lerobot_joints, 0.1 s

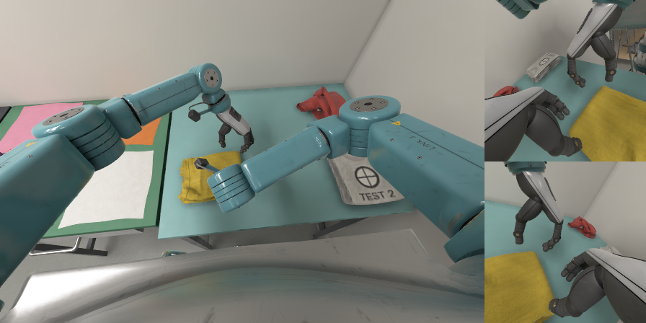R joints 72 10 -105 118 40 -115 166, 350 -38 80, 14 19 -97, 61 -79 -6, 48, tips 15 16 125, 21 78 126, 4 79 126. L joints 73 5 -81 55 97 -76 -57, 467 -14 82, -14 19 -97, 26 95 15, 48, tips 15 -15 124, 21 -78 126, 4 -79 126. Torso joints 340. Base. Head -6 60. Camera 123 -7 578, 50 -5 -87, -10 -99 0
{"right_j1.pos": 71.9, "right_j2.pos": 10.0, "right_j3.pos": -105.0, "right_j4.pos": 118.0, "right_j5.pos": 39.6, "right_j6.pos": -114.7, "right_j7.pos": 166.0, "right_grip.pos": 50, "right_thumb_x.pos": 14.6, "right_thumb_y.pos": 15.9, "right_thumb_z.pos": 124.6, "right_index_x.pos": 20.7, "right_index_y.pos": 78.3, "right_index_z.pos": 125.8, "right_middle_x.pos": 4.3, "right_middle_y.pos": 78.6, "right_middle_z.pos": 125.8, "left_j1.pos": 73.5, "left_j2.pos": 4.9, "left_j3.pos": -80.6, "left_j4.pos": 55.3, "left_j5.pos": 97.0, "left_j6.pos": -75.6, "left_j7.pos": -56.6, "left_grip.pos": 50, "left_thumb_x.pos": 14.9, "left_thumb_y.pos": -15.3, "left_thumb_z.pos": 124.4, "left_index_x.pos": 21.1, "left_index_y.pos": -77.8, "left_index_z.pos": 125.7, "left_middle_x.pos": 4.1, "left_middle_y.pos": -78.7, "left_middle_z.pos": 125.8, "t1.pos": 339.5, "forward.pos": 0.0, "left.pos": 0.0, "turn_left.pos": 0.0, "pan.pos": -6.0, "tilt.pos": 60.1}

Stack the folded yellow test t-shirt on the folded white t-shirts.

{"right_j1.pos": 69.3, "right_j2.pos": 10.3, "right_j3.pos": -104.4, "right_j4.pos": 114.3, "right_j5.pos": 39.4, "right_j6.pos": -112.7, "right_j7.pos": 168.5, "right_grip.pos": 50, "right_thumb_x.pos": 14.7, "right_thumb_y.pos": 15.5, "right_thumb_z.pos": 124.7, "right_index_x.pos": 20.7, "right_index_y.pos": 78.5, "right_index_z.pos": 125.8, "right_middle_x.pos": 4.3, "right_middle_y.pos": 78.7, "right_middle_z.pos": 125.9, "left_j1.pos": 71.8, "left_j2.pos": 1.6, "left_j3.pos": -81.7, "left_j4.pos": 51.5, "left_j5.pos": 95.8, "left_j6.pos": -74.0, "left_j7.pos": -57.9, "left_grip.pos": 50, "left_thumb_x.pos": 14.9, "left_thumb_y.pos": -15.7, "left_thumb_z.pos": 124.7, "left_index_x.pos": 21.1, "left_index_y.pos": -78.1, "left_index_z.pos": 125.8, "left_middle_x.pos": 4.1, "left_middle_y.pos": -78.8, "left_middle_z.pos": 125.9, "t1.pos": 339.2, "forward.pos": 0.0, "left.pos": 0.0, "turn_left.pos": 0.0, "pan.pos": -6.0, "tilt.pos": 60.1}
